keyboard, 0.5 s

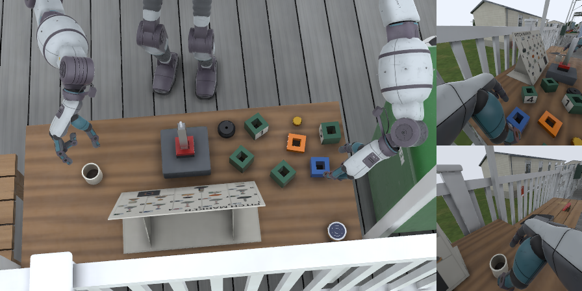R -429 1697 636, 35 80 -48, -82 1 -58, 48, tips 22 11 154, 21 105 154, 9 54 93. L 343 1703 601, -42 86 29, 55 -1 83, 48, tips 21 -11 153, 21 -105 154, 9 -55 93. Camera 1804, -1 93 36, 100 1 0

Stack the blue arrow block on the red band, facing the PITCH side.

L> d11 f2 w7 i1 q19 j3
